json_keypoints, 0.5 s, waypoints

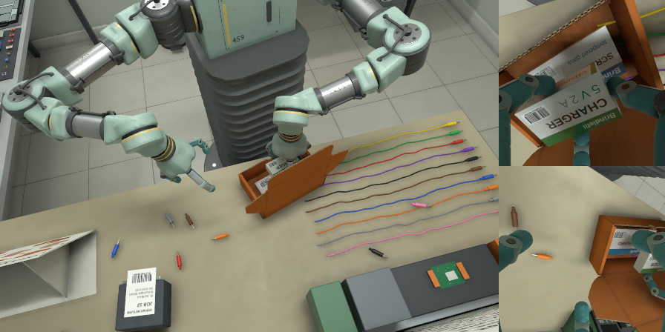R 372 -286 205, 0 31 -95, 25 92 30, 107, tips 0 -62 146, 53 31 146, -53 30 146. L 407 -37 120, 0 1 -100, -10 99 1, 59, tips 0 36 146, 33 -19 146, -33 -19 146. Base. Camera 814 -277 944, -47 14 -87, 40 91 -7
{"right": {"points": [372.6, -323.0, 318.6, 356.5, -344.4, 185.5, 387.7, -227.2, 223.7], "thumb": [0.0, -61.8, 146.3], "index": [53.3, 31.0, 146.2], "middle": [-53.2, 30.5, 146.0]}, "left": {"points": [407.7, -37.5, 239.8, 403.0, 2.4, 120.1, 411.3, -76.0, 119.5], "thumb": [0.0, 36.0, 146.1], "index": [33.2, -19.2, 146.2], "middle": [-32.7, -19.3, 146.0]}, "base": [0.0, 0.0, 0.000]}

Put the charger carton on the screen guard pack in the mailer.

{"right": {"points": [372.8, -322.8, 318.8, 356.7, -344.1, 185.7, 387.9, -227.0, 223.8], "thumb": [0.0, -61.6, 146.3], "index": [53.4, 30.6, 145.9], "middle": [-52.9, 30.4, 146.0]}, "left": {"points": [408.8, -44.7, 240.6, 405.2, -12.6, 120.7, 411.8, -76.2, 120.5], "thumb": [0.0, 28.0, 144.2], "index": [19.2, -14.2, 142.2], "middle": [-20.5, -13.1, 142.9]}, "base": [0.1, 0.0, 0.000]}
